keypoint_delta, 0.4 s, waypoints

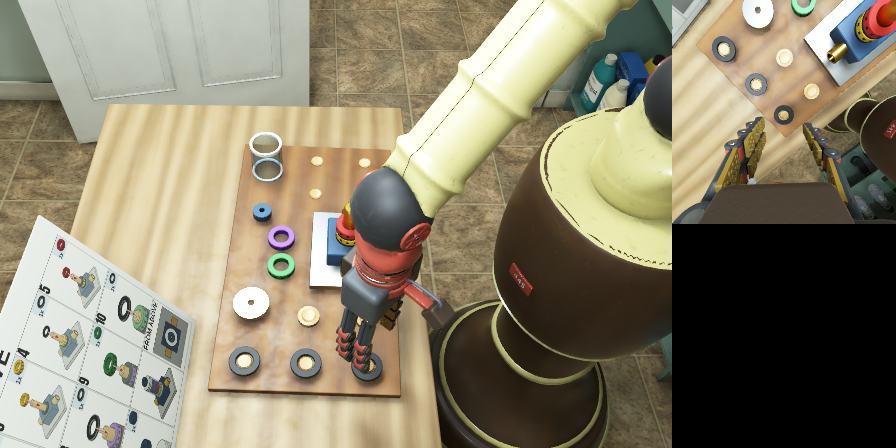R 75 745 371, 1 100 0, 65 -1 76, 61. Camera 864, 3 80 60, 100 -4 0

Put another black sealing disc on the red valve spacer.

R500574500500500500500500500
